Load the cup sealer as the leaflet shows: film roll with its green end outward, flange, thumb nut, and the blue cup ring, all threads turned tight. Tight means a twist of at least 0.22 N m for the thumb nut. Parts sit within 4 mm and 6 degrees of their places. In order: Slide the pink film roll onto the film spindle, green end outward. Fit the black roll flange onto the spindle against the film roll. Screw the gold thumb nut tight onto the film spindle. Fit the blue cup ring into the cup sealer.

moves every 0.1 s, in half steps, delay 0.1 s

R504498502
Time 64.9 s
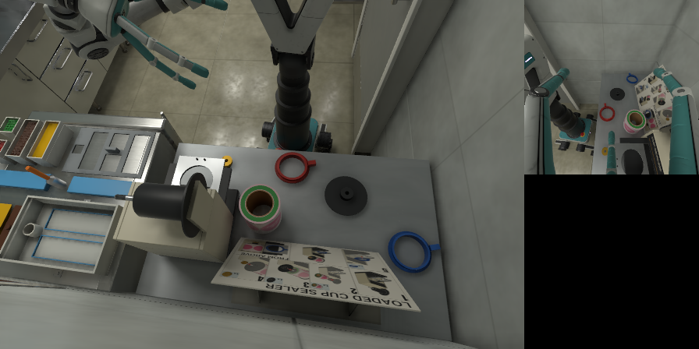C566 R466593356583555487461540417175t500404700i583548700m417548700e374622416

B498499506
B495495520
B490490538
B487485553
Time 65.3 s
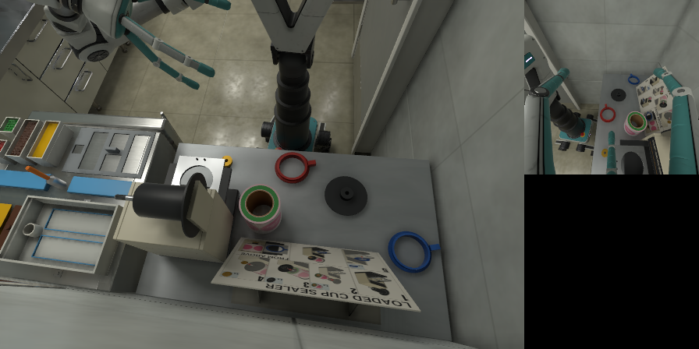C566 R470593356583555492465540415175t500404700i583548700m417548700e374622411

B485483560
B485484559
B487487550
B492492534
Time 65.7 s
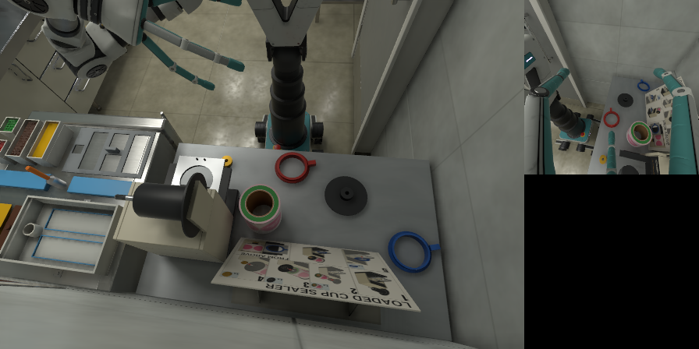C566 R477593357584555504478540411175t500404700i583548700m417548700e375622399

hold
hold
hold
hold
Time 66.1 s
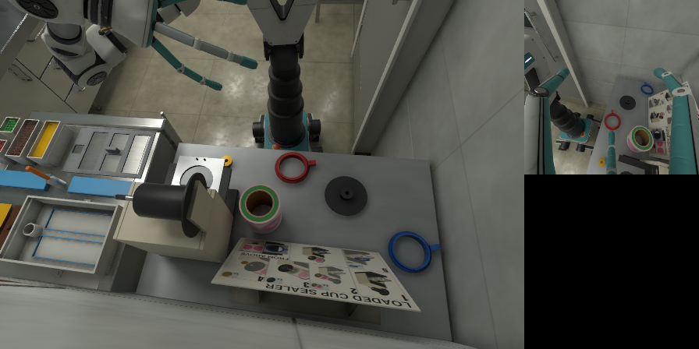C566 R481593357583555508482540410175t500404700i583548700m417548700e377622392

hold
hold
R502500502
R502510502e489504514
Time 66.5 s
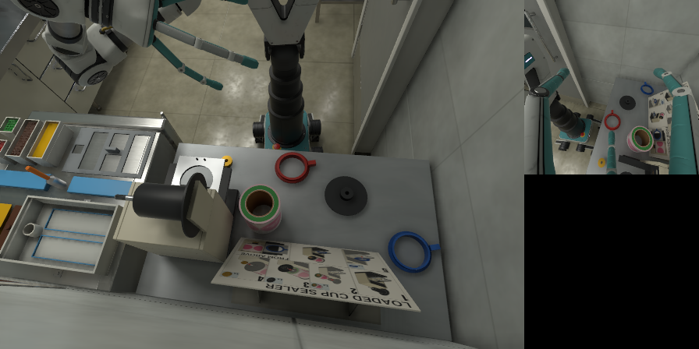C566 R480593357583555508482540410175t500404700i583548700m417548700e377622392

R504526501e482512517
R502546498e480528518
R502560498e477538520
R502566498502500500500e479546520
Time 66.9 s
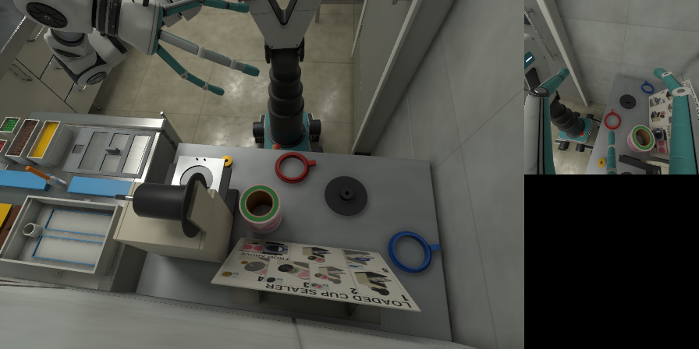C566 R480600356583555508482540410175t500404700i583548700m417548700e374625395

R504560501e482546517
R503548503e486542509
R503544503e487542505
R503542503e487542505
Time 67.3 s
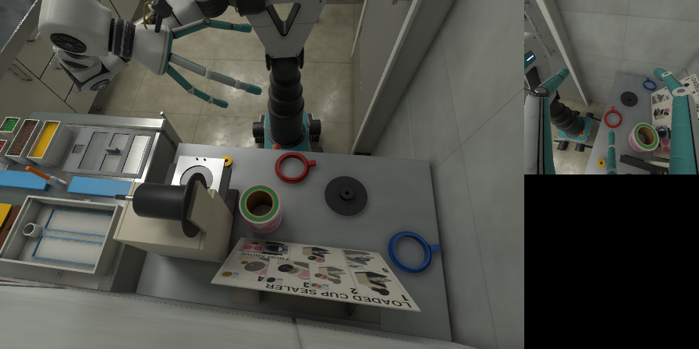C566 R480609356583555508482541410175t500404700i583548700m417548700e373631396

R503538505498500500500e487540503
R503522507e489528502
R503508507
R503498505
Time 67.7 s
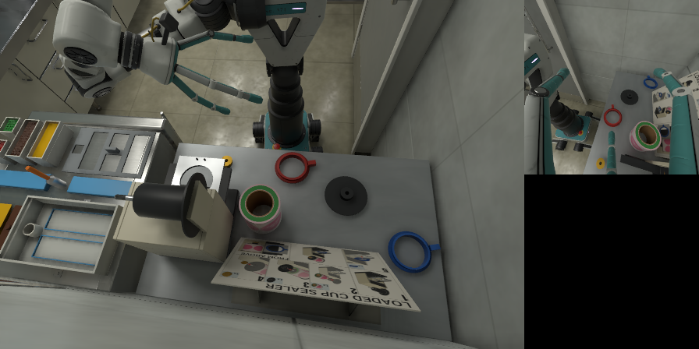C566 R480615357583555508482540410175t500404700i583548700m417548700e371637395

hold
hold
hold
hold
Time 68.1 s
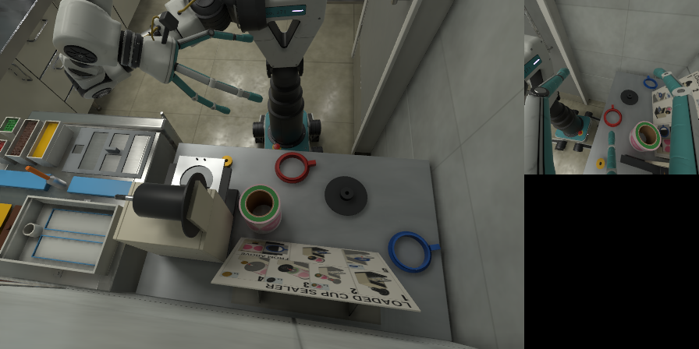C566 R480615357583555508482540410175t500404700i583548700m417548700e371637395

R504498501
R506498493498502500500
R510498482497504497500
R517498469495506495500e499500504
R522498454493510492500e500500502
